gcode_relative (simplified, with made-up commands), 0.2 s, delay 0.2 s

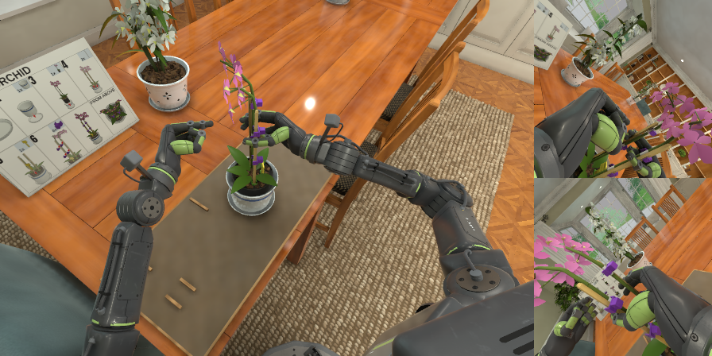R 581 -173 1068, 51 85 -12, 86 -52 1, 41, tips 16 18 123, 24 77 125, 7 71 125, -10 43 56, -22 42 51. L 614 -92 1105, -10 -99 8, -99 10 1, 0, tips 21 -44 80, 18 -47 124, 6 -44 74, -10 -40 66, -22 -38 60. Base. Camera 175 144 1573, 43 -42 -80, -63 -77 7

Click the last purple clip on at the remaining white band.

T1 G91 G1 X0.1 Y-0.3 Z-1.4 A0.0 B0.0 C0.0 S43.6
T1 M100 (thumb) -0.1 -9.4 0.6
T1 M100 (index) 0.3 6.8 0.5
T1 M100 (middle) 0.3 6.4 0.8
